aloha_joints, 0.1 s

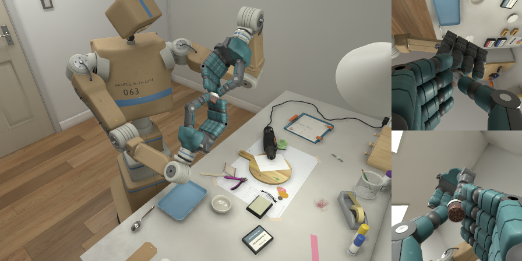R joints 53 -8 53 136 -87 69, 547 136 1158, -30 62 72, 21 78 -59, 20, tips 0 -27 179, 43 19 184, 14 19 184, -14 19 184, -43 19 184. L joints 64 50 106 94 -106 -98, 532 171 1200, 30 -62 -73, 92 39 5, 7, tips 0 15 177, 43 -17 182, 14 -18 182, -14 -18 182, -43 -17 182. Torso joints 418. Camera 1215 -252 1605, -72 36 -59, 44 90 0
[1.113, 0.877, 1.847, 1.646, -1.858, -1.703, 0.05, 0.000, 0.015, 0.177, 0.043, -0.017, 0.182, 0.014, -0.018, 0.182, -0.014, -0.018, 0.182, -0.043, -0.017, 0.182, 0.918, -0.146, 0.925, 2.381, -1.518, 1.201, 0.13, 0.000, -0.027, 0.179, 0.043, 0.019, 0.184, 0.014, 0.019, 0.184, -0.014, 0.019, 0.184, -0.043, 0.019, 0.184, 0.418]

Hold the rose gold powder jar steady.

[1.112, 0.859, 1.845, 1.632, -1.869, -1.821, 0.00, 0.000, -0.003, 0.168, 0.043, -0.009, 0.179, 0.014, -0.009, 0.179, -0.014, -0.009, 0.179, -0.043, -0.009, 0.179, 0.922, -0.153, 0.930, 2.383, -1.515, 1.203, 0.03, 0.000, -0.001, 0.168, 0.043, 0.005, 0.179, 0.014, 0.005, 0.179, -0.014, 0.005, 0.179, -0.043, 0.005, 0.179, 0.418]
